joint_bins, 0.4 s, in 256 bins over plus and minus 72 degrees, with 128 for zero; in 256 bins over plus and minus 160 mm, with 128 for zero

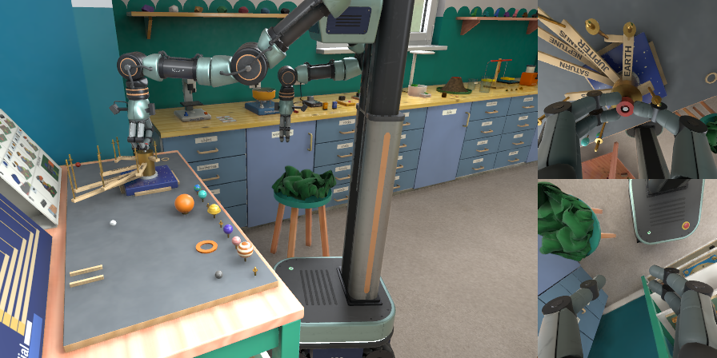R joints -46 4 130 1 -84 -80, 175 -255 46, 0 -3 -100, 13 99 -3, 60, tips 0 -39 146, 12 38 146, -12 38 146. L joints 42 -9 51 -7 -94 90, 620 152 126, 0 0 -100, -10 -100 0, 13, tips 0 15 128, 12 -15 130, -12 -15 130. Torso joints 798. Base. Camera 291 1215 477, -3 -92 -39, -100 3 1

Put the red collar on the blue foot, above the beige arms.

128 128 128 128 128 128 121 128 128 128 128 128 128 128 128 128 128 128 125 128 131 128 0 128 128 128 128 128 128 128 128 128 128 128 128 128
